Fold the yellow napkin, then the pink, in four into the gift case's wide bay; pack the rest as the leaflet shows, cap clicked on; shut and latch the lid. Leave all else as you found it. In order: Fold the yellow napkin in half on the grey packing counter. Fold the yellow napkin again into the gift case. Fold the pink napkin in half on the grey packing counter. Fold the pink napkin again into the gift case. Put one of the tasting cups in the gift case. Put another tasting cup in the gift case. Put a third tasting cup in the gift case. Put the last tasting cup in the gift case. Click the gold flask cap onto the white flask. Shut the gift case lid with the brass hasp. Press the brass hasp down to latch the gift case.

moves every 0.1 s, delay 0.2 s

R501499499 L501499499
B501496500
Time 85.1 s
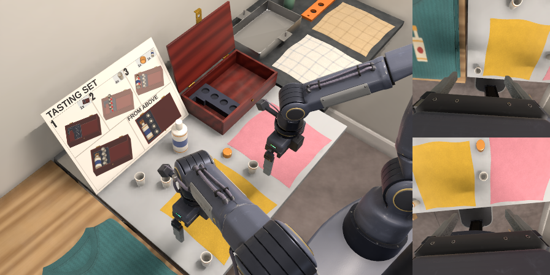C553 R551744415500600500566500575110e619645412 L494742367500600500566500576110e524647305

B504487500
R501500501 B507475501
B511462501
B514452501
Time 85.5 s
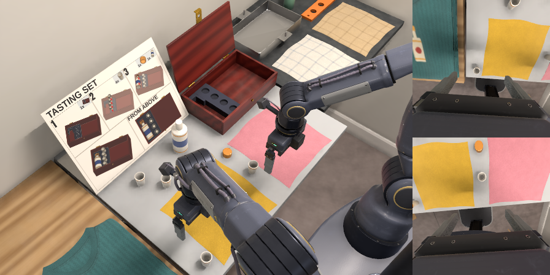C553 R553743418500600500566500576110e620645414 L496742370500600500565500576110e525647307

B516445502
B517442502
B517440502
B517441501
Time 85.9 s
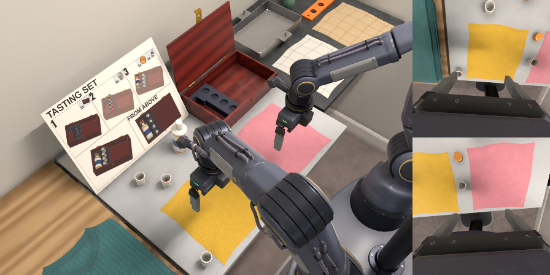C553 R562744439500600500565500576110e628645433 L505742390500600500565500576110e534647325

B515446501
B513454501
L500500498 B511464501
B508475501
